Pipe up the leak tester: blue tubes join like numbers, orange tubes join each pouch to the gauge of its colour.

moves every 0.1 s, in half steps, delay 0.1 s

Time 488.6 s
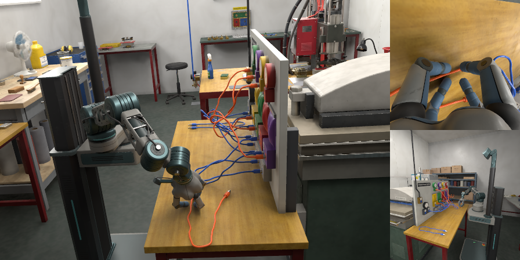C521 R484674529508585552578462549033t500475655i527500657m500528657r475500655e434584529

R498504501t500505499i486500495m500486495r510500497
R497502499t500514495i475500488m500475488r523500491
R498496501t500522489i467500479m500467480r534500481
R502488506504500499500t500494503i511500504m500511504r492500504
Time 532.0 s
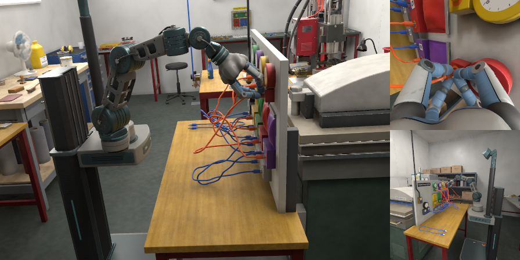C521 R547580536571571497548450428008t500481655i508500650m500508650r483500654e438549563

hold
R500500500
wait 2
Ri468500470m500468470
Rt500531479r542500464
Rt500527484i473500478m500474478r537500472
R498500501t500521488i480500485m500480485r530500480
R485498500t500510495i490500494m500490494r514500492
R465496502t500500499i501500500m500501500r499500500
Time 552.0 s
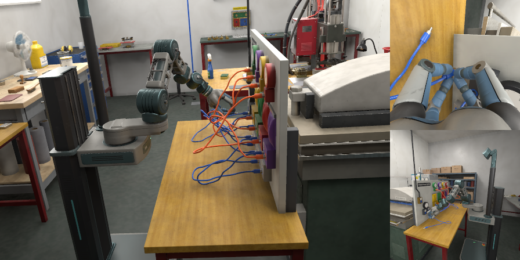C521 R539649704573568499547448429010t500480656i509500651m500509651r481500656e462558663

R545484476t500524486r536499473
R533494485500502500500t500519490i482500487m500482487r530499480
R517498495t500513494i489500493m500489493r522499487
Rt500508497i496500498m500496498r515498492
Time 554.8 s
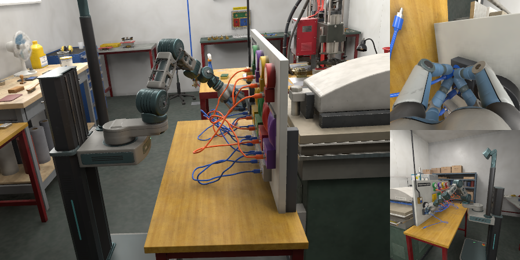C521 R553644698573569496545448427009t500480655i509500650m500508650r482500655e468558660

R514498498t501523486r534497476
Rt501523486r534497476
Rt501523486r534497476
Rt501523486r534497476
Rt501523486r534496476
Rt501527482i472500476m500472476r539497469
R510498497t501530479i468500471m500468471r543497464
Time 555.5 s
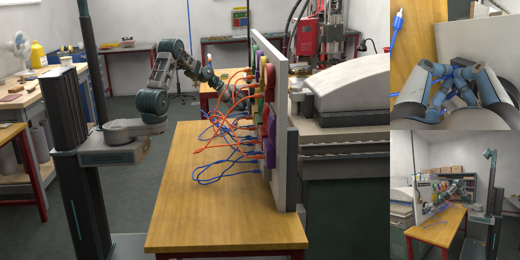C521 R553644698572569496545448427009t500480655i509500650m500508650r482500655e469559660

R509498495m500468470r543497463
R511498495t501530479i468500471r543497463
R513498496t501530479r543497463
R517500495t501530479r543497463
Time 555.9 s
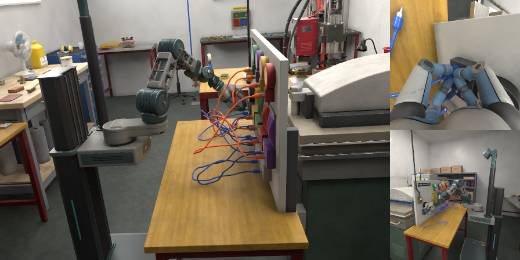C521 R553644697572569496545449427008t500481655i509500650m500508650r482500655e469558660

R520500496t501530479r543497463
R522500495t501530479r543497463
R524500495
R525500494
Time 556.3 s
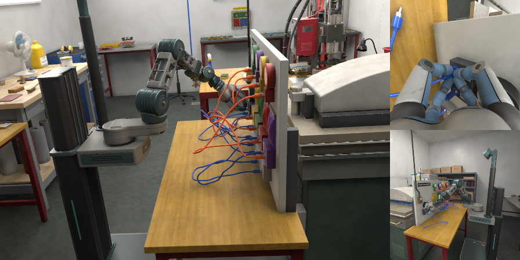C521 R554644697572569496545449427008t500481655i509500650m500508650r482500655e469559660

R522500495
R526502496
R528502496
hold
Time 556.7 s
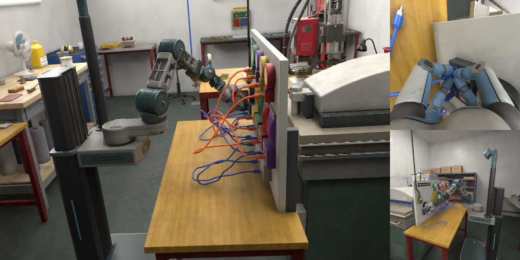C521 R554644697572570496546449427008t500481654i509500650m500508650r482500654e470559660

hold
R514500498
R502500499
R496500501
R492500500
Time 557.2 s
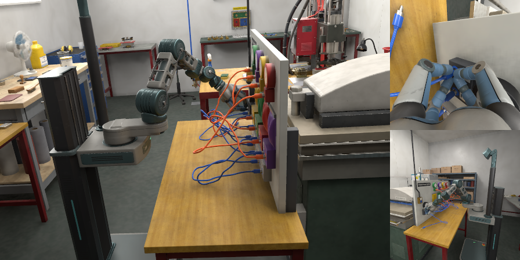C521 R554644697572569496545449427008t500481654i509500650m500508650r482500654e469559660

hold
Rt500528482i471500475m500472475r540500468
R494500500t500531479i468500471m500468471r543500463
hold
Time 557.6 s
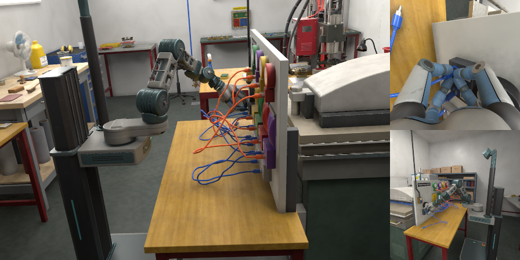C521 R554644697573568496544448426008t500481655i509500650m500508650r482500654e469559660

R500498500 B500500500
hold
hold
hold
Rt500530480i469500472m500469472r542500464
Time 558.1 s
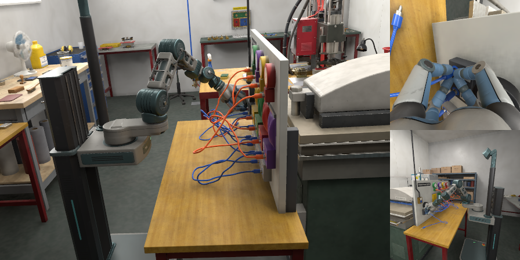C521 R554644697573568496544448427008t500481655i509500650m500508650r482500654e469559660

Rt500525484i474500479m500475479r537500472
R497498499t500519490i481500487m500482487r528500482
R484496501500498500500t500508496i492500495m500492495r513500493
R464492505500496500500t500499500i501500500m500501500r499500500
R435486514499488503500t500498500i502500500m500502500r498500500
R415476524499480504500t500497500i502500500r497500500
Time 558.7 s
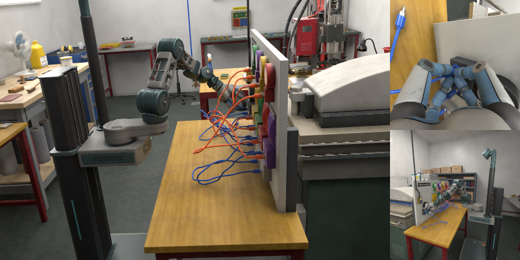C521 R550643698573568497545448427011t500480655i511500651m500510651r483500654e468558659

R427474533499468504500t500497501i506500501m500507501r495500501
R443478545497454505500t500497502i510500504m500511504r494500502
R463490556497446505500t500496502i511500505m500512505r494500502
R484508562498444507500i510500504m500510504r495500502
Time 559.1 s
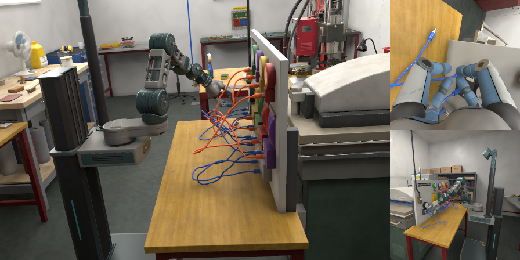C521 R536638707570570516564449443023t500476656i518500653m500518653r477500656e460551652

R505526561499442504500t500497501i507500503m500507503
R517536560501442502500r498500501
R524548549501442502500m500503501
R531558539503444501500
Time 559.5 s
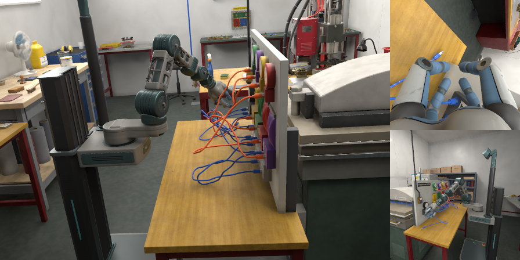C521 R536644720556572541583450474034t500473657i526500657m500526657r473500657e465552648

R536560520504452499500i501500500
R534554508504462499500
R525542500504472499500
R518530497504480499500
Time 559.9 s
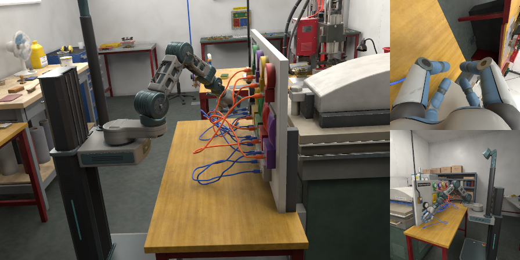C521 R543656725541571557586450500035t500473658i527500657m500527657r473500657e478561647

R510516497
hold
hold
hold
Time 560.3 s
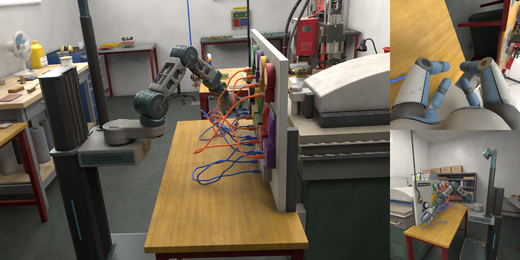C521 R544658725538570561586449505035t500473658i527500657m500527657r473500657e483565646

R501514497
R502528499498502501500
R502536499
R502536499501504502500
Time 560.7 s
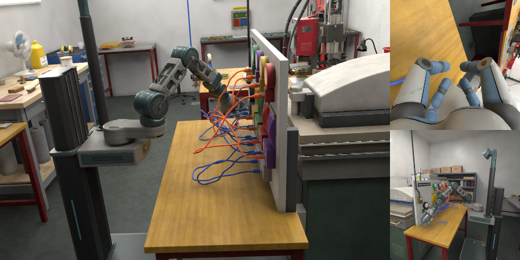C521 R545662725538571560586449505035t500473658i527500657m500527657r473500657e484566647

R503536497
R504536499500504500500
R502536499500504500500
R502530499
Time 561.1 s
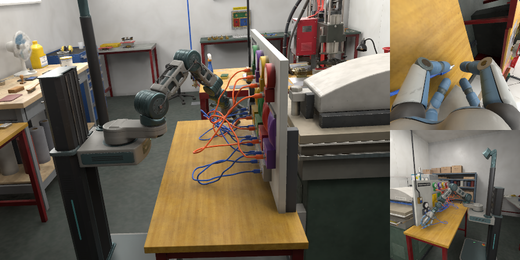C521 R545670725539571559587450502035t500473658i527500657m500527657r473500657e486570650

R501518497502502499500
hold
Rr499500500
hold
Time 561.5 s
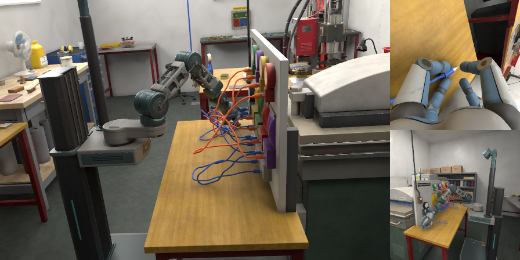C521 R545673724540570559587450501035t500473657i527500657m500527657r473500657e487573651

hold
R498502501502496499500
R498504501502492499500t500505500i495500500m500494500r505500500
Rt500512500i488500500m500488500r511500500
R500506500
R500506500t500504498i493500497m500493497r507500497
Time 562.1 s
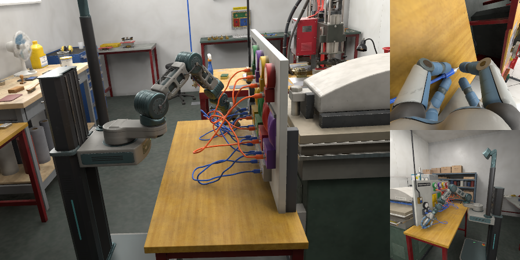C521 R545673724538570560586450504026t500478658i523500657m500523657r477500657e488573651

R499508498t500515489i478500485m500478485r525500484
Rt500527479i464500469m500464469r541500466
Rt500532476i462500464m500462464r546500459
Rt500530478i467500469m500467469
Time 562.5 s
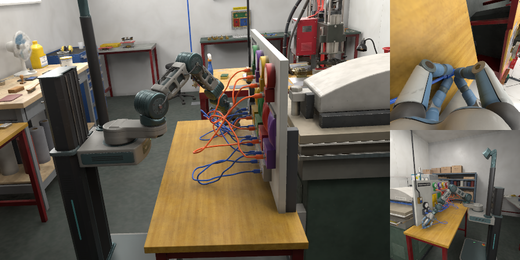C521 R545674725539570560586449504008t500481655i509500651m500509651r481500656e488574651

Rt500529479i468500470m500468470r544500461
Ri468500471m500468471
hold
R500502500
hold
R500500500
hold
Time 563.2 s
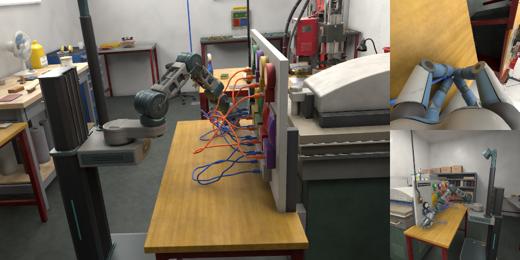C521 R545674725539570560586450504006t500483654i508500650m500508650r481500656e488574651

hold
R499498498502498499500t500515491i482500487m500482487r526500483
R499496498502496499500t500499500i499500500m500501500r501500500
R500494500t500498500i502500500m500502500r498500500
R502494499504498499500t500497500i503500500m500503500r497500500
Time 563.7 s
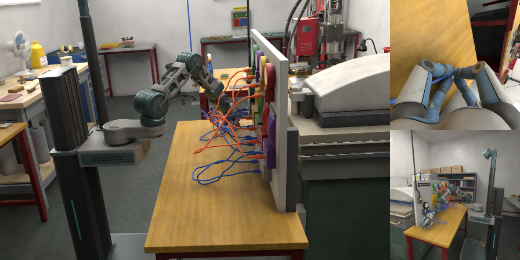C521 R545674724538570561586449505011t500480655i510500651m500510651r479500656e488574651

hold
R501496497502496499500
hold
R500498500
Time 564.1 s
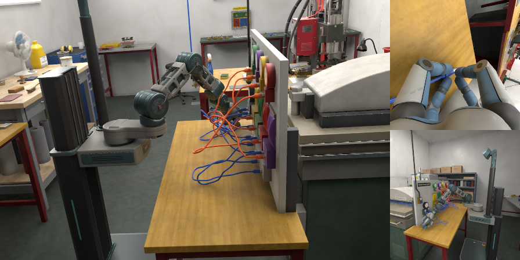C521 R545673724538569562585448505015t500478655i513500651m500512651r477500656e488574650

Rt500499501i505500502m500506502r498500500
Rt500497502i509500504m500510504r497500501
Rt500500502i506500506m500506506r503500501
R503502501501500502500t500508502i498500505m500498505r509500501
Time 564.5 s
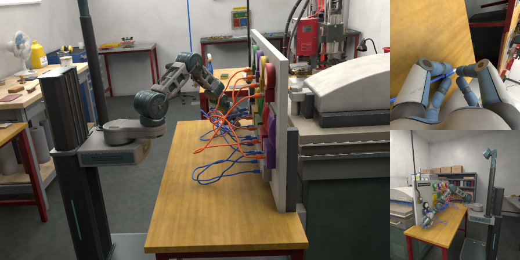C521 R545672724538568562585448505023t500477656i518500653m500518653r476500656e488573650

R503506501t500510501r510500501
R500506500501500502500t500509496i488500494m500488494r514500493
R500506500t500525484i466500476m500466476r537500475
R500510500t500535475i456500461m500456461r550500458
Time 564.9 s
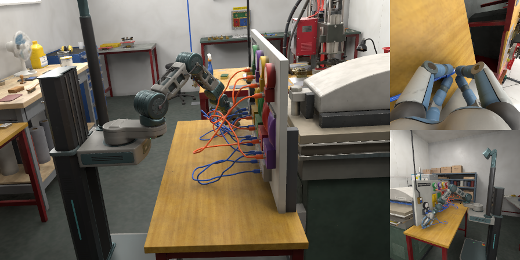C521 R545673725538569562586448504011t500482658i512500655m500512655r481500658e488574650

Rt500534476r549500458
R501510497t500534476i460500463m500460463r549500457
Rt500535475i460500462r549500455
R499510498m500460462
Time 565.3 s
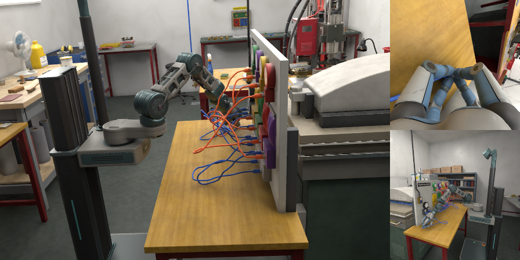C521 R545673725538569562586449504005t500484656i508500653m500508653r484500656e488574650

hold
hold
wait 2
R500508500
R500506500
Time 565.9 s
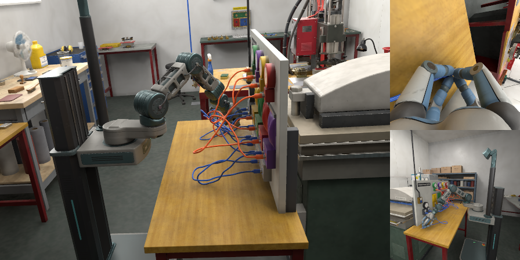C521 R545673725538569562586449504005t500484656i508500653m500508653r484500656e488574650

hold
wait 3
R499506498
hold
hold
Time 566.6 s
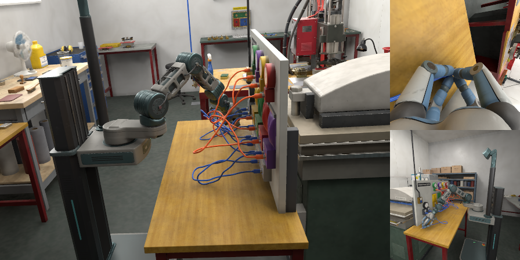C521 R545673725538569562586449504005t500484656i508500653m500508653r484500656e488574650

R500504500
R500502500t500528481i468500472m500467472r541500466
Rt500510493i491500492m500490492r518500488
R500500500t500493500i514500503m500514503r494500499
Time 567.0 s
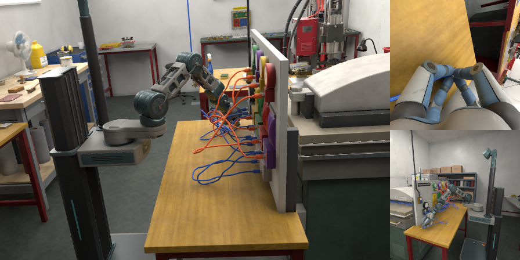C521 R545673725538569562586449504006t500484656i508500653m500509653r484500656e488574650

Rt500489501i519500504m500518504r489500501
Rt500488502r487500502
Rt500489503r487500503
Rt500497501r494500501
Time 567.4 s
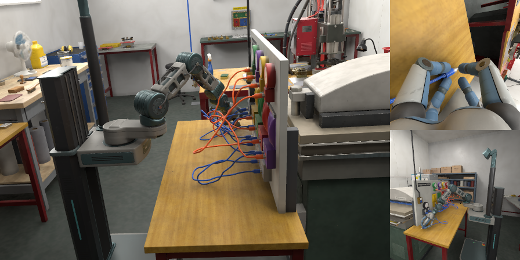C521 R545673725538569562586449504032t500474657i525500657m500524657r474500657e488574650

Rr498500501
hold
Rt500502499i496500499m500496499r504500499
Rt500507497i489500496m500490496r510500496
Rt500511496i483500493m500483493r517500493
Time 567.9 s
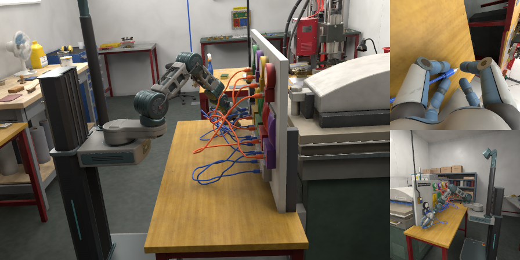C521 R545673725538569562586449504034t500473657i527500657m500526657r473500657e488574650

R503504501501500502500t500515493i477500488m500478488r523500488
R504508501501502502500t500511496i484500492m500484492r516500492
R504510501t500504499i498500500m500498500r505500498
R502510499t500504499i498500500m500498500r507500497
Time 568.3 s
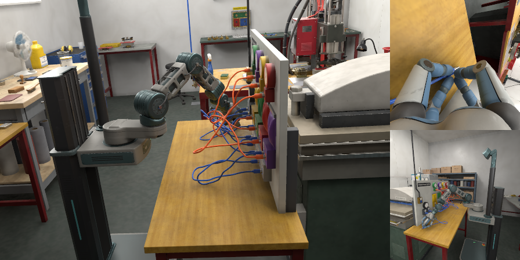C521 R545673725538569561586449504009t500482653i510500650m500510650r484500653e488574650

R502512499t500505498i495500498m500495498r510500495
Rt500507497i492500495m500492495r513500493
Rt500509496i490500494m500490494r515500492
Ri489500493m500489493r516500491
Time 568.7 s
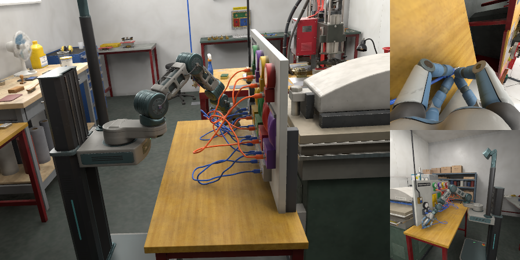C521 R545673725538569561586449503009t500482654i510500651m500510651r484500653e488574651

hold
Rm500490494
R502510499
R502508499
R502506499500500500500
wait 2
R500500500500500500500
hold
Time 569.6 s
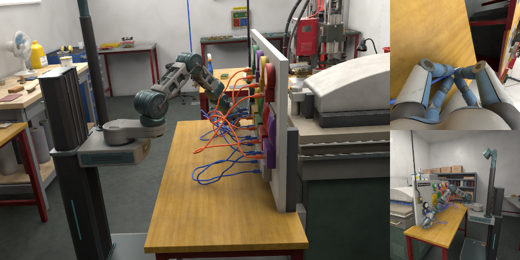C521 R545673725539569561586449503008t500482654i510500651m500509651r484500653e488574651

hold
R502502499
R500500500500500500500
hold
